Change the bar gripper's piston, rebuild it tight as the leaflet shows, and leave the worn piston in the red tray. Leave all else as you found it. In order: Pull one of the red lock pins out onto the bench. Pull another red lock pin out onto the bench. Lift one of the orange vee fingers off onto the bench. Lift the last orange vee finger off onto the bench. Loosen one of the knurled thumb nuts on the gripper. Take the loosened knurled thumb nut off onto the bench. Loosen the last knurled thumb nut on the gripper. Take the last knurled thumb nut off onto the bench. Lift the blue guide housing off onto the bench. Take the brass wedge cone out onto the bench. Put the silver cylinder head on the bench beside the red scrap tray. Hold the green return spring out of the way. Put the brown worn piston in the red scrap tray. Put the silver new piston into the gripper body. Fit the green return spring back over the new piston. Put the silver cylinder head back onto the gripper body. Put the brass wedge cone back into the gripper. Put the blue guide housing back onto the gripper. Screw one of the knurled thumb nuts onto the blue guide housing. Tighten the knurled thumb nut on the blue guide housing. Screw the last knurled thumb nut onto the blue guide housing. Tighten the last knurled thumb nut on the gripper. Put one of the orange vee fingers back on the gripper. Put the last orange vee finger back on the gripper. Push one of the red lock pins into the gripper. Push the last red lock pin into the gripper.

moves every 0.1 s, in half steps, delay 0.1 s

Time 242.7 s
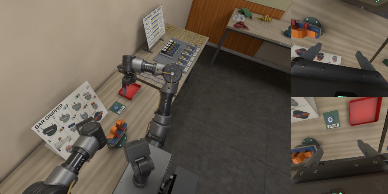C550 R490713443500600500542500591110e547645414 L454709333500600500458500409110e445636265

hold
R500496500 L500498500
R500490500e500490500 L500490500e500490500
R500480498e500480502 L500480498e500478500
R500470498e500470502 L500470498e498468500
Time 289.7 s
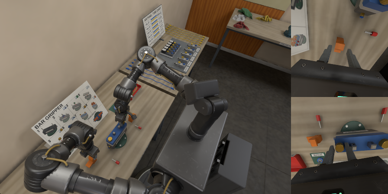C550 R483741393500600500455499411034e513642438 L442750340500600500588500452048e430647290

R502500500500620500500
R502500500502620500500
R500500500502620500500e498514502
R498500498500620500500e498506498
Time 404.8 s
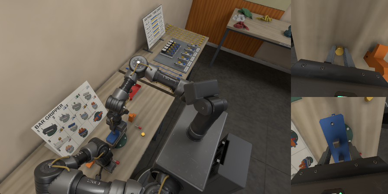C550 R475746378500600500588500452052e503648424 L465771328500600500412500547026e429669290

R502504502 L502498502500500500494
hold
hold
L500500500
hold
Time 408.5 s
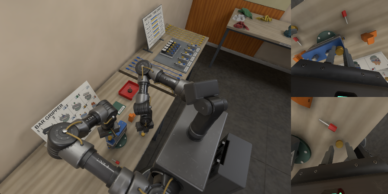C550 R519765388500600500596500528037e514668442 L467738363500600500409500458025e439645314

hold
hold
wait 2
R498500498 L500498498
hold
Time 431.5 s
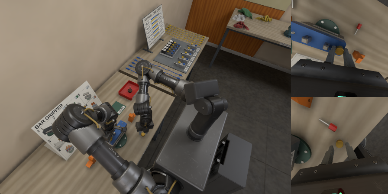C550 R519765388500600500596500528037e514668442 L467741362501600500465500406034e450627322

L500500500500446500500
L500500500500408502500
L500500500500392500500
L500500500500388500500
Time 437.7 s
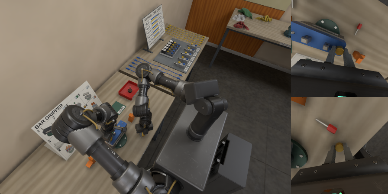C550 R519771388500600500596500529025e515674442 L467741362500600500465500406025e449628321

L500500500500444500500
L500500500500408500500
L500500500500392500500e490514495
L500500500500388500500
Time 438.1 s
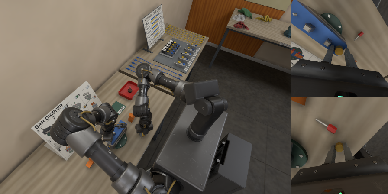C550 R519771388500600500596500529025e515674442 L467741362500600500512500401034e447630320

L502500500500386500500
L502500500500386500500
L500500500500388500500e492514495
L500500500500388500500
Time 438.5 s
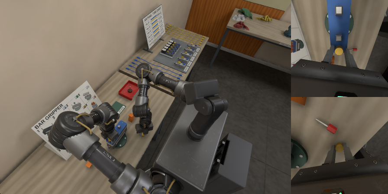C550 R519771388500600500596500529025e515674442 L467741362500600500582500442034e445633319

L500498500500388500500
L500500500498390500500
L500500500500390500500
L500500500500388500500e494518496
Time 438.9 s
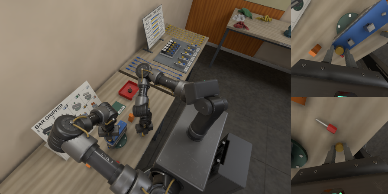C550 R519771388500600500596500529025e515674442 L467741362500600500598500521034e443637317

L500500500500388500500
L500500500500388500500
L500500500500390500500e494516496
L500500500500388500500
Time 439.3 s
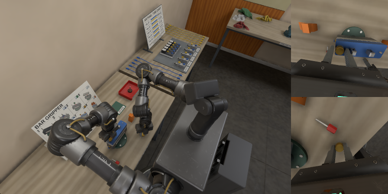C550 R519771388500600500596500529025e515674442 L467741362500600500559500581034e441641316

L500500500500388500500
L502500500500388500500
L500500500498388500500e498512500
L500500498498388500500
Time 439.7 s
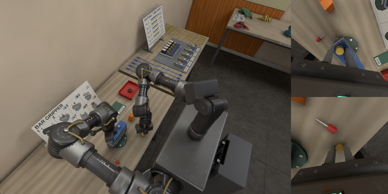C550 R519771388500600500596500529025e515674442 L467741362500600500470500595035e439645315

L500500500500390500500
L500500500500388500500e500498500
L500500500500388500500e502488502
L502498500500388500500
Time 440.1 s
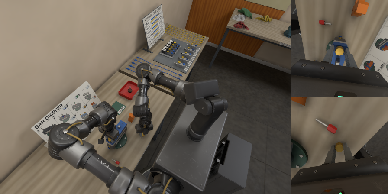C550 R519771388500600500596500529025e515674442 L467741362500600500409500542035e439647315

L502500500500390500500
L500500500500396500480e502496502
L500500498500426500500e504480502
L500500500500462500500
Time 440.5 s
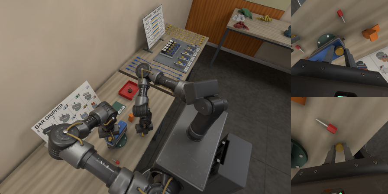C550 R519771388500600500596500529025e515674442 L467741362500600500404500474033e439648315

L500500500500484500500
hold
hold
hold
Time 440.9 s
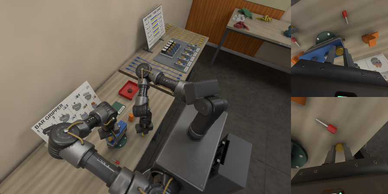C550 R519771388500600500596500529025e515674442 L467741362500600500410500457026e439646315

hold
L500500500500550500500
L500500500500600500500
L500500500500618500500e506476504
L502500500500618500500
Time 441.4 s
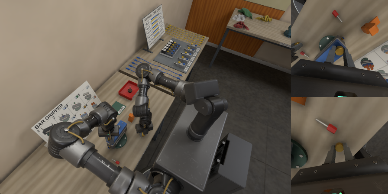C550 R519771388500600500596500529025e515674442 L467741362500600500400500502026e439645315

L502500500500618500500
L502500500500618500500
L502500500500618500500e508478505
L502500500500620500500
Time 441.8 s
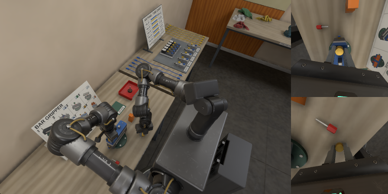C550 R519771388500600500596500529025e515674442 L467741362500600500437500578026e441641316

L504500498500618500500
L504500498500618500500e511478507
L504500498500620500500
L504500498500620500500
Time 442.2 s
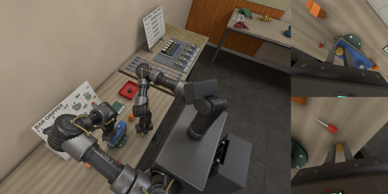C550 R519771388500600500596500529025e515674442 L467741363500600500520500598026e443637318

L504500498500620500500e513478507
L504500496500618500500
L504500496500620500500
L502500496500620500500e513478507
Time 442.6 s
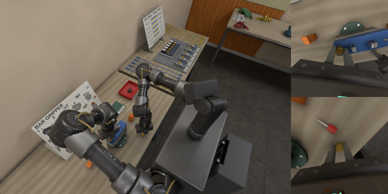C550 R519771388500600500596500529025e515674442 L467741363500600500588500547026e446632320

L502500496500620500500
L502500496498616500500e500498500
L502500496498618500500
R500500498 L502500496500616500500
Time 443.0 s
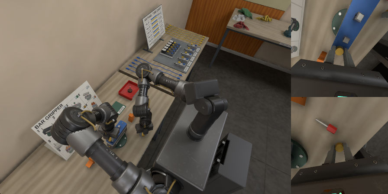C550 R519771388500600500596500529025e515674442 L467742363500600500592500462026e448630321

L500500496500596500500e496504496
L500500496500576500500
L500500496500562500500
L500500496500558500500
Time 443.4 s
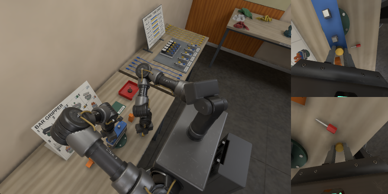C550 R519771388500600500596500529025e515674442 L467742363500600500550500413026e447630320

L502500498498546500500
L504500498498530500500
L502500498500522500500
L502500498500522500500e496504498
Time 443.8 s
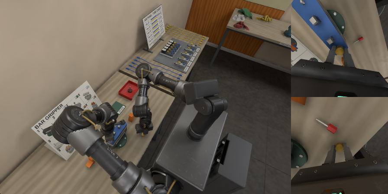C550 R519771388500600500596500529025e515674442 L467742363500600500522500403025e448629321

L502500498500522500500e492510495
L500500500500498500500e500500500
Le506494504
hold
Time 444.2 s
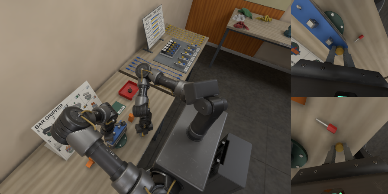C550 R519771388500600500596500529025e515674442 L467742363500600500516500401025e448629321

hold
hold
L500500500500498500511
hold
hold
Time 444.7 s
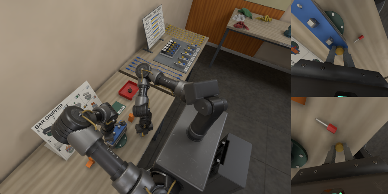C550 R519771388500600500596500529025e515674442 L467742363500600500517500401025e448629321

L500500500500498500500
R500498500 L500498500
R500482500 L500482500
R498458500500498500500 L500466498
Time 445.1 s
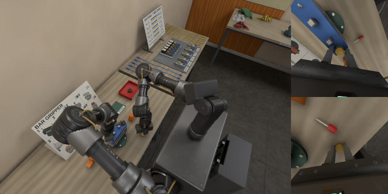C550 R519771388500600500596500529025e515674442 L467742363500600500518500402036e448629321

R486428501500488500500 L496460494500498500500
R470408502500476500500 L489466487500492500504
R446400508500466500500 L470486470500472500500
R427408511500460500500 L449510453500446500510
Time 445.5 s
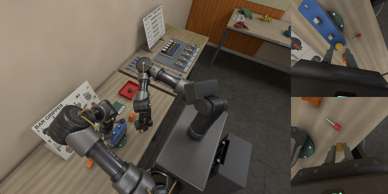C550 R517759388500600500594500535025e514661443 L466735362500600500519500402036e449623317

R409422512500458498500e508418495 L432532440500424500500e441550428
R397434513500458500500 L425546433500412500500e434572418
R398452511500466500500 L429552435500416500500
R410468510500476500500 L440550444500428500500e462560436
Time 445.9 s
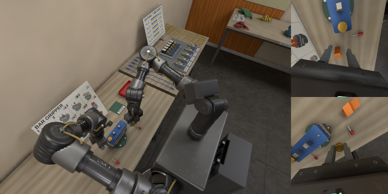C550 R497739391500600499577500564025e516643442 L453740350500600500566500425046e438632303

R440490508500488502500 L459538463500454500500e473554452
R470508506 L476528478500480500503e484540471
R490516505 L489518489e493520486
R498512502 L496510494e498510496
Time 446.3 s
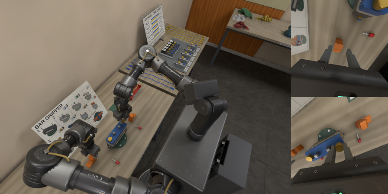C550 R483736392500600499570500572025e514641439 L443748340501600500589500454046e431643292

L498504498
hold
hold
hold
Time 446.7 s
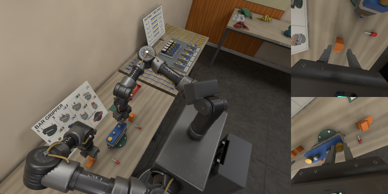C550 R483738392500600499570501572025e513642439 L442750340500600500589500454049e431644291

hold
R500500500
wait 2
R502502500
R502506500
R502510500
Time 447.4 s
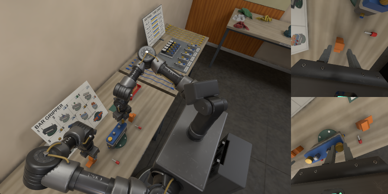C550 R483738392500600500570500572025e513643439 L442750340500600500589500453049e431644291

R500510500
R500508500
hold
hold
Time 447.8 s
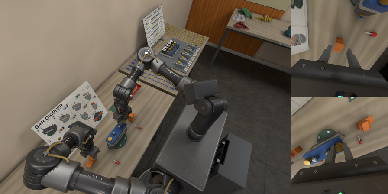C550 R483740392500600499570500572025e513644439 L442750340500600500589500453049e431644291

R500502500500548500500
R500502500502598500500
R500502500500620500500e500506502
R500502500500622500500e498494494
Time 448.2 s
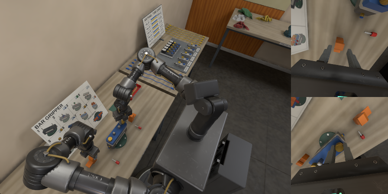C550 R483740392500600500590500544025e513646439 L442750340500600500589500453049e431644291

R500502500500620500500
R500502500500620500500
R500502500500622500500e498500496
R500502500500622500500e498490494
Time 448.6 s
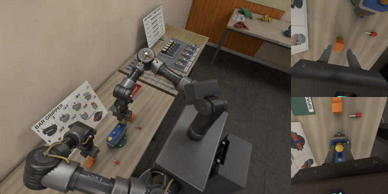C550 R483740392500600500595500468025e513646439 L442750340500600500589500453049e431644291

R500502500500622500500
R500502500500622500500
R500502500500620500500e498496494
R500502500500620500500
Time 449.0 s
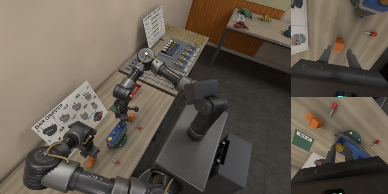C550 R483740392500600500522500403025e513647440 L442750340500600500589500453049e431644291

R500502500500622500500e500502500
R500502498500622500500e498498496
R500502498500620500500e498494496
R500502498500622500500
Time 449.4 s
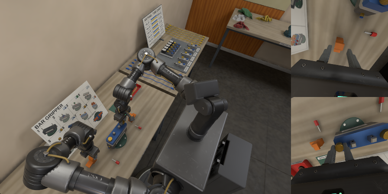C550 R483740393500600500438500422025e513645439 L442750340500600500589500453049e431644291

R500502498500622500500e500514504
R500502498498622500500e500496498
R500502498500620500500
R500502498500620500500e500504502
